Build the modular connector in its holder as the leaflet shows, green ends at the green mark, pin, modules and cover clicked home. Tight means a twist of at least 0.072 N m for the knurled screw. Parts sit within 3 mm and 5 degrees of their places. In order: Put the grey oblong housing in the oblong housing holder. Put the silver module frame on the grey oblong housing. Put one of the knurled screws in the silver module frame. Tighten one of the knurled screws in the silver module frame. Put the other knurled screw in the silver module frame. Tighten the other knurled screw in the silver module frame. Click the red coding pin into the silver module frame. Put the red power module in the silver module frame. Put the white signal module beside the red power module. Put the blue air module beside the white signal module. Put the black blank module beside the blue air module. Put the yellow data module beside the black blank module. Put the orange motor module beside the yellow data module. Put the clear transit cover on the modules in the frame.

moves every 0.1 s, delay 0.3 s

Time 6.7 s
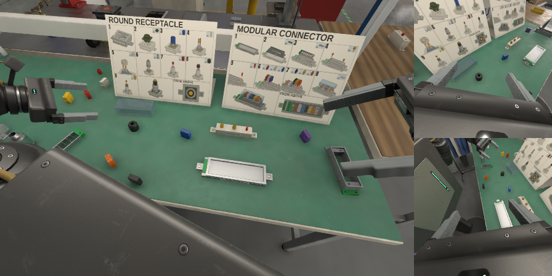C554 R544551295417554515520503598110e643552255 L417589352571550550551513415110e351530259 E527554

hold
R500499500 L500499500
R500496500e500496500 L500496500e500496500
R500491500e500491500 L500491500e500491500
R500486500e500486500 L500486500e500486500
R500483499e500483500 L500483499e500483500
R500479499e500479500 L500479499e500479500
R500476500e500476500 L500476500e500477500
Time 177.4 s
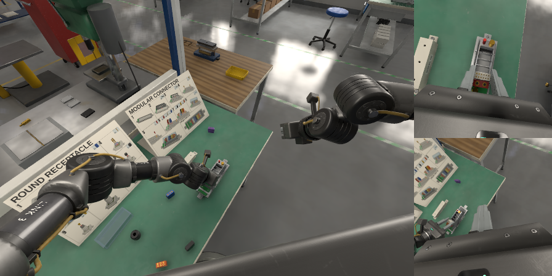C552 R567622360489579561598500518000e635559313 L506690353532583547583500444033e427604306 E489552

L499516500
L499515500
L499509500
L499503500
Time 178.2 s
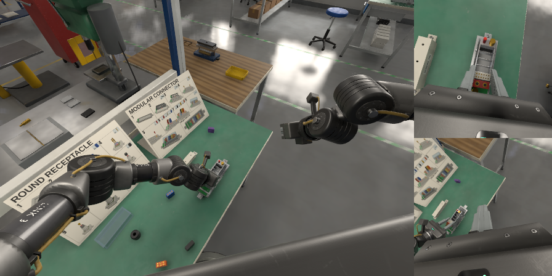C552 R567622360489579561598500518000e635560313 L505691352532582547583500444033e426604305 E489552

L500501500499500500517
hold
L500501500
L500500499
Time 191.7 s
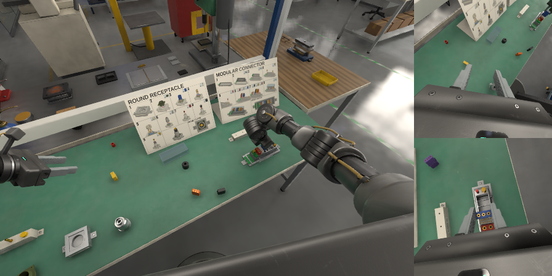C552 R574682389550583525546500411033e583606326 L393623325535579551583500444050e340553237 E489552

R500506500
R500504500
R500503500
R501504499
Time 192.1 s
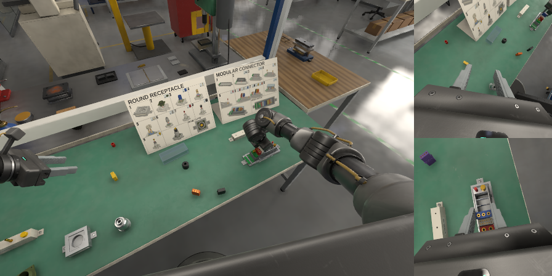C552 R574686389550583525546500411033e582607326 L393623325535579551583500444050e340553237 E489552

R500504499
hold
R500502500
hold
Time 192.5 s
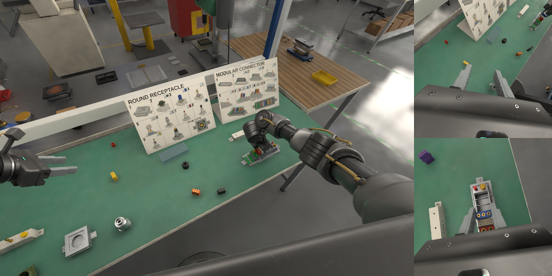C552 R574688389550583525546500411033e582607326 L393623325535579551583500444050e340553237 E489552

hold
R500506500
R500510500500500500500
R501513500
R501513499
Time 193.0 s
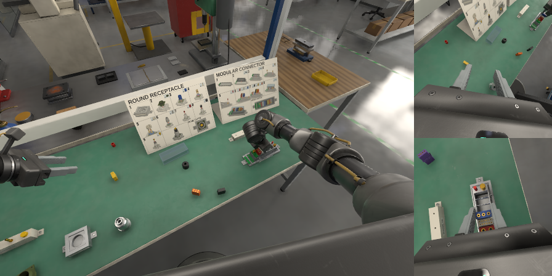C552 R574688389550583525546500411033e581607326 L393623325535579551583500444050e340553237 E489552

R501516499
R501519500
R501516500
R501515500
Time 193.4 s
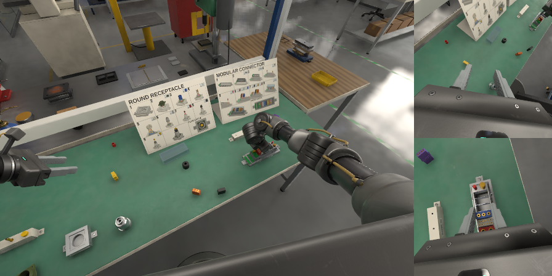C552 R574691391551582526546500411033e581608327 L394623326535579551583500444050e340553238 E489552

R501509499
R501503499
R501502500
hold
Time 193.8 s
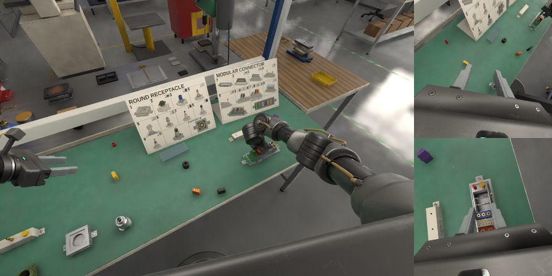C552 R574691390551582526546500411033e580608327 L394623326535579551583500444050e340553238 E489552

hold
hold
R500501500499500500517
hold
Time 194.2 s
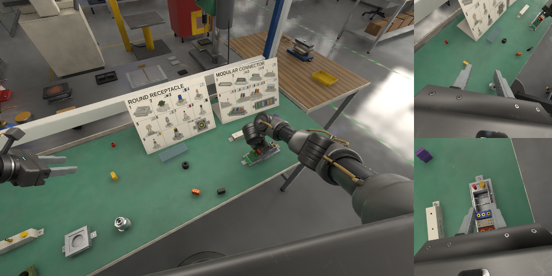C552 R574691390550583526546500411033e581608326 L393623325535579551583500444050e340553237 E489552

hold
hold
hold
R499496499
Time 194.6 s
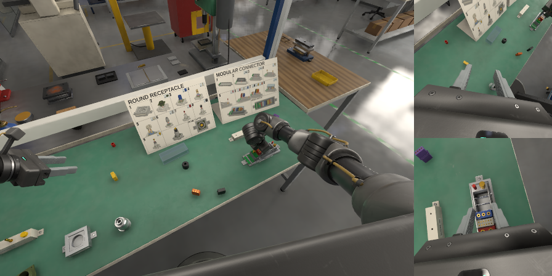C552 R574691389550583525546500411046e580608326 L393623325535579551583500444050e340553237 E489552

R500490499
R501484500
R499482500500499500500
R488484497500494501500
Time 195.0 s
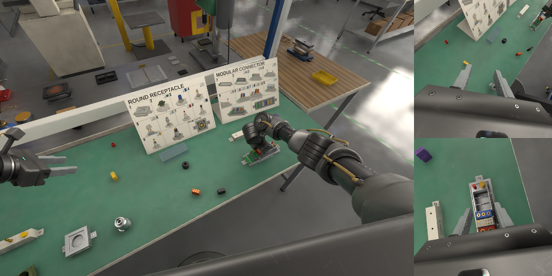C552 R574690389550583525546499411050e581607326 L393623325535579551583500444050e340553237 E489552

R475489494499488501500
R463494491499483501500
R453497489499480502510
R449499487498478502500
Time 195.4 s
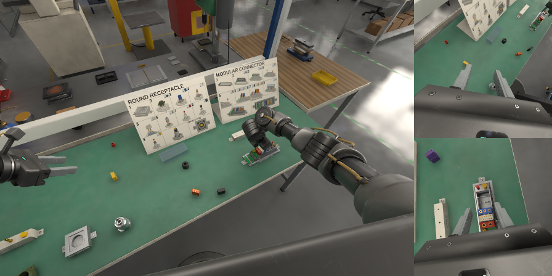C552 R569683388547584529554500416050e583607325 L393623325535579551583500444050e340553237 E489552

R447500484498477502500
R449501479498477502500
R451501473497477502500
R457501467497477501500
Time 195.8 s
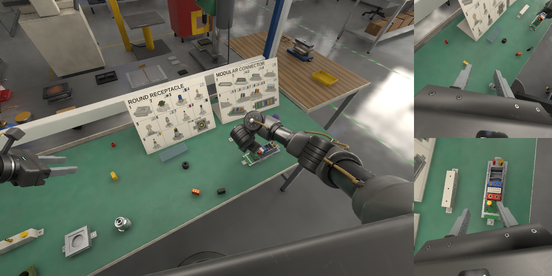C552 R548682383533585540577500437060e580610324 L393623325535579551583500444050e340553237 E489552

R462501461498477501500
R469501456498476501500
R475500453497477501500
R480501453497478501500
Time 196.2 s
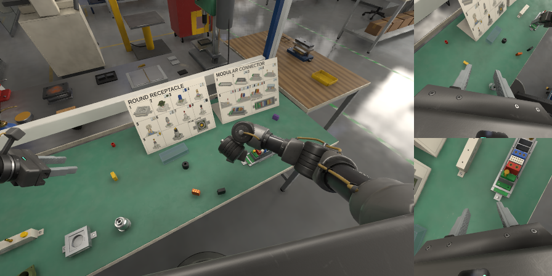C552 R529682369517587546594500466060e579614321 L393623325535579551583500444050e340553237 E489552

R483503456497480500500
R485505460497482500500
R487507466498485500500
R491512476499489500500
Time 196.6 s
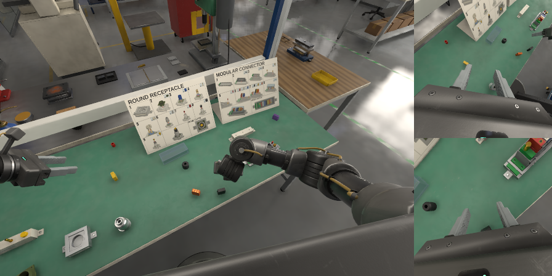C552 R520682351502589546600500495060e581616318 L393623325535579551583500444050e340553237 E489552

R495515486499493500500
R498511493
hold
hold
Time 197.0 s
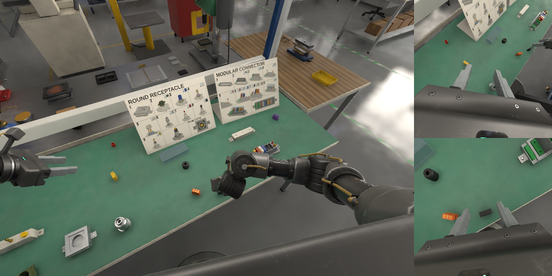C552 R515686339494590544599499515060e584618315 L393623325535579551583500444050e340553237 E489552

hold
hold
hold
hold
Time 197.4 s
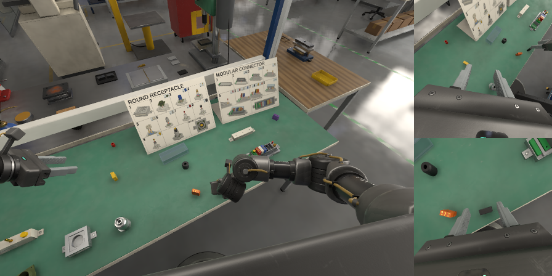C552 R515688338493590543599500516060e585617315 L393623325535579551583500444050e340553237 E489552

R500499501500499500500
hold
hold
hold
R501509499500499500486
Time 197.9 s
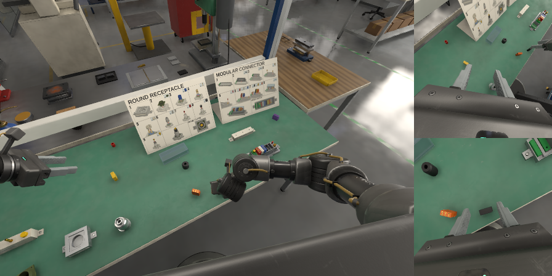C552 R515688338493590543599500517060e585617315 L393623325535579551583500444050e340553237 E489552

R501518499500497500500
R501521500500496500500
R500519500500496501500
R500516499500496501500
R501513500
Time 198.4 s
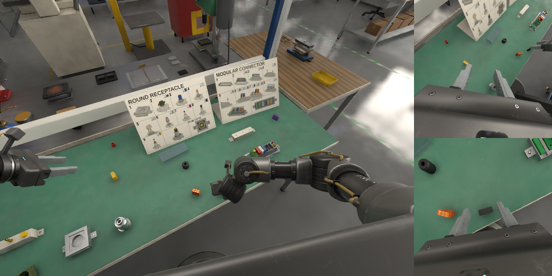C552 R515693338492590543598499520053e587615317 L393623325535579551583500444050e340553237 E489552

R501507500500498500500
R500502499500499500500
hold
R500500500500500500460
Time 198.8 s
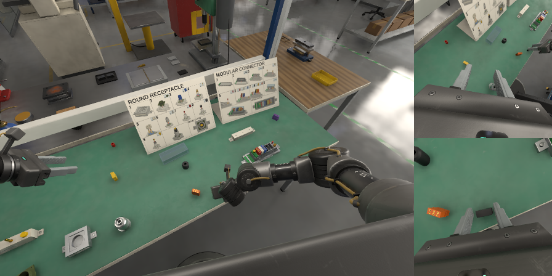C552 R515699338490590543597500524046e587613319 L393623325535579551583500444050e340553237 E489552

R500500500500500500460
R500500500500500500460
R500500500500500500460
R500500500500500500490
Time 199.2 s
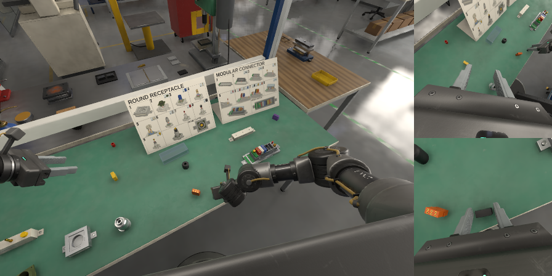C552 R515699338489590542597500525046e587613319 L393623325535579551583500444050e340553237 E489552

R500500500500500500490
R500499500500500500490
R500494500
R500488500
R500480499
R501477499
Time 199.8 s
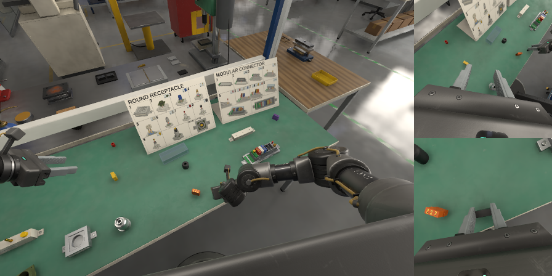C552 R515699338489590542597500525033e587613319 L393623325535579551583500444050e340553237 E489552

R501484500
R500494501
hold
hold
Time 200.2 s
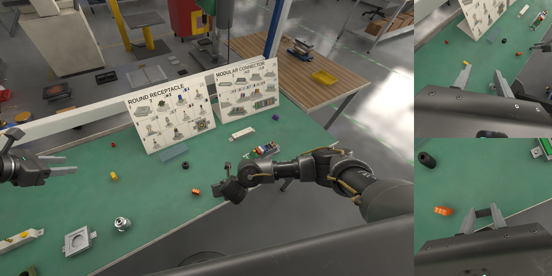C552 R515692337489590542597500525033e588613318 L393623325535579551583500444050e340553237 E489552

R500487501
R502473504500502500500
R507471516501506500500
R512476530503511499500e489492513
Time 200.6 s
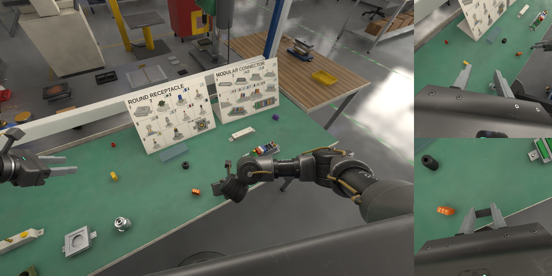C552 R515690338489590542597500525033e588614318 L393623325535579551583500444050e340553237 E489552

R517485542504515498500e490483520
R521494549504517498500
R526498550504519499500
R529497547504520500500
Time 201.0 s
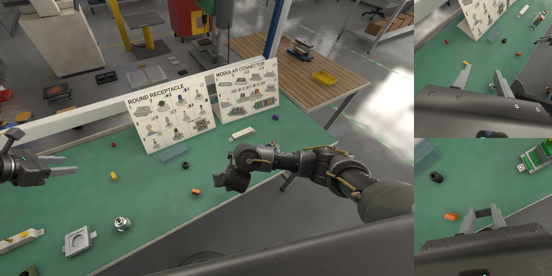C552 R518679344492589545599500517033e586613320 L393623325535579551583500444050e340553237 E489552

R533496544503521500500
R535496541503521500500
R538496539502522500500
R541497536501523500500
